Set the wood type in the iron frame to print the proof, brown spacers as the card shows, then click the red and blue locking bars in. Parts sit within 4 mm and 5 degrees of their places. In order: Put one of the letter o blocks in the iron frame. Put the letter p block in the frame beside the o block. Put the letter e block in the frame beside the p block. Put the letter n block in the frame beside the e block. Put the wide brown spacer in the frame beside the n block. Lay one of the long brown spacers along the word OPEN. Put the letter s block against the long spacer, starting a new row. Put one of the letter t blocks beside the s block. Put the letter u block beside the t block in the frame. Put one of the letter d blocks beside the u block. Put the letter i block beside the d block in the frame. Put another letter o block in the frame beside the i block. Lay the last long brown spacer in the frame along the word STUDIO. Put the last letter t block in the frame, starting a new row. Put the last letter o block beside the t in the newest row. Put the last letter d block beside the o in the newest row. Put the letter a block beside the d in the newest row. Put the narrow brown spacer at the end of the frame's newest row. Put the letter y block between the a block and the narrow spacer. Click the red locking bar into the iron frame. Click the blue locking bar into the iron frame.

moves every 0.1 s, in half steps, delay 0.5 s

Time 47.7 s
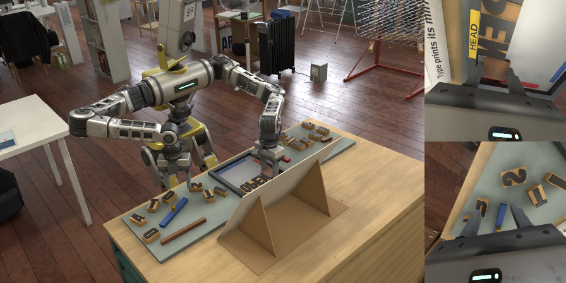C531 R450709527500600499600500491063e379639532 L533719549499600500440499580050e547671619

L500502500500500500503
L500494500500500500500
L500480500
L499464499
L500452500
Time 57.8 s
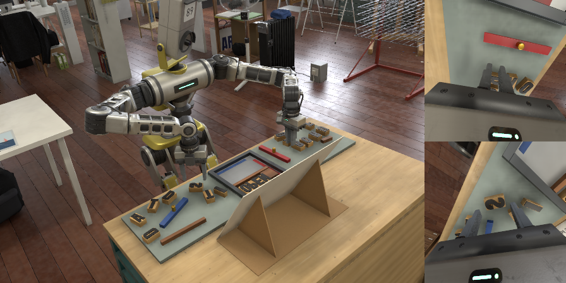C531 R464709538500600499600500491063e394636528 L562709588500600499439500579016e566668659

L567502560500498500500
L542500537
L521500516
hold
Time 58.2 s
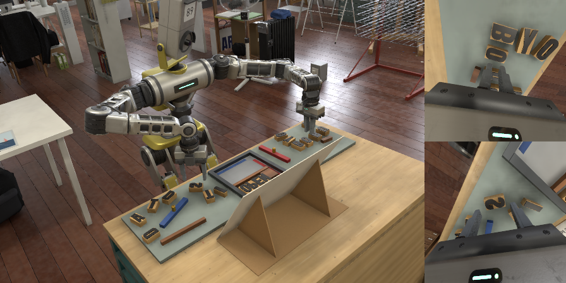C531 R464709537500600499600500491063e394636528 L585709607500600499438500578016e567664677

L500500500
hold
L500500500500500500540
R500508503503500500500 L500500500500500500540
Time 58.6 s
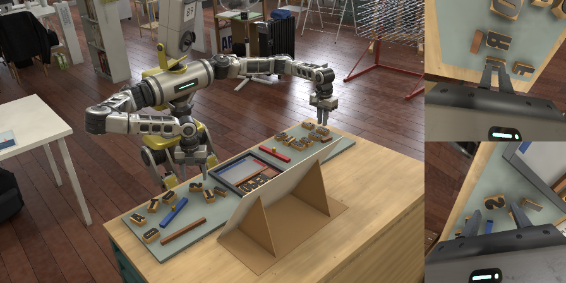C531 R464709537500600499600500491063e394636528 L600710621499600499437500578016e566662684

R499518504 L499500499500500500540
R499532504 L500500500500500500515
R500538503 L500500500
R500530500
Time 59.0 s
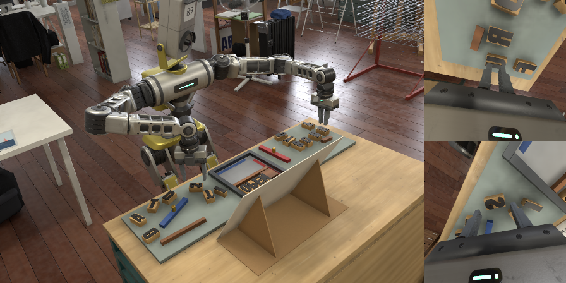C531 R464709537500600499600500491063e394636528 L601709621500600499437500578016e566662684

R500518500
hold
R500502500
hold
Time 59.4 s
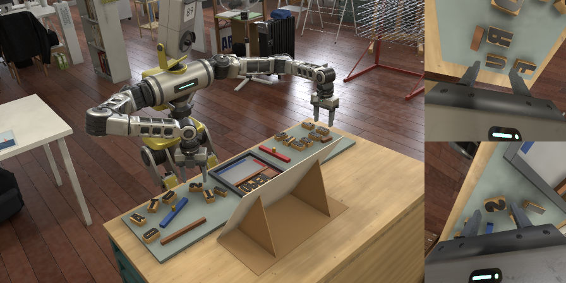C531 R463713538500600500600500491063e395638528 L601709621500600499437500578064e566662684

hold
R500500500500500500480
hold
hold
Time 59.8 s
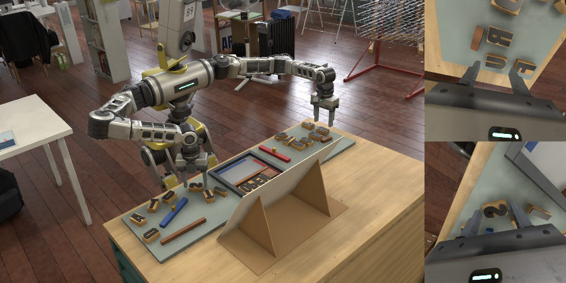C531 R463717538500600500600500491063e396640527 L601709621500600499437500578064e566662684

hold
R500492500e499490501
R500480500500500500492e497484503
R503464500
R506450503500502500500
R526454510500512500500
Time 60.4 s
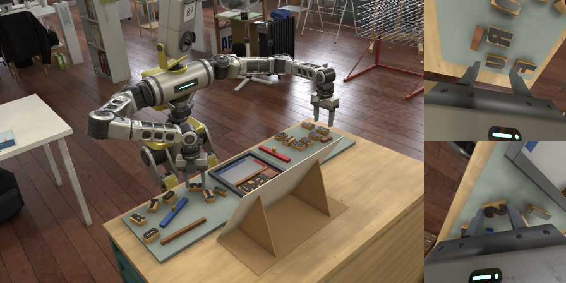C531 R464717538500600500600500491050e396640527 L601709621500600499437500578064e566662684

R557474524501526501500
R590490535501540501500
R613498545500552500500e625488510
R626500551499558499500e637488523
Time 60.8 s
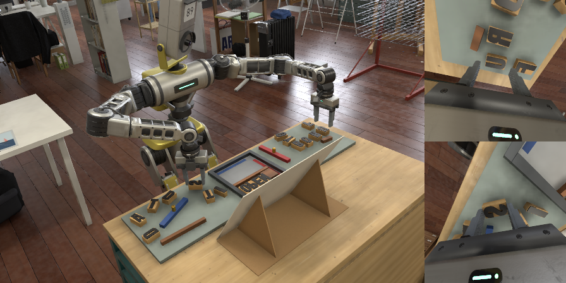C531 R464713538500600500600500491049e395637528 L601710621500600499437500578064e566662684

R630500552499558499500e634498534
R626502551500556500500e623504543
R617506546501554499500e613510550
R591510536500542497500
